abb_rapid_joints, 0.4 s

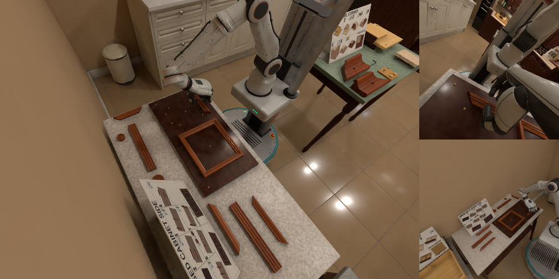R joints 15 25 105 -38 111 143, 416 -123 45, -7 0 -100, -97 23 7, 14, tips 24 41 155, 25 91 156, 9 62 105, -14 57 94, -30 56 85. Torso joints 455. Base. Camera 907 449 873, -38 -35 -86, -76 64 7
MoveAbsJ [14.7,24.9,105.0,-37.6,110.9,143.2], vmax, fine, tool0;
g_MoveTo 14.0;
Set_thumb [24.1,41.5,154.8];
Set_index [24.6,91.4,156.5];
Set_middle [9.2,62.3,104.8];
Set_ring [-13.9,56.9,94.1];
Set_little [-30.2,55.6,84.5];
Set_torso [455.0];
Set_base [0.0,0.0,0.0];

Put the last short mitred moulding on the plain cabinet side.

MoveAbsJ [11.4,13.8,111.0,-37.3,93.7,149.8], vmax, fine, tool0;
g_MoveTo 14.1;
Set_thumb [24.0,41.4,154.8];
Set_index [24.6,91.0,156.4];
Set_middle [9.2,62.4,105.0];
Set_ring [-14.0,56.9,94.3];
Set_little [-29.6,55.7,84.1];
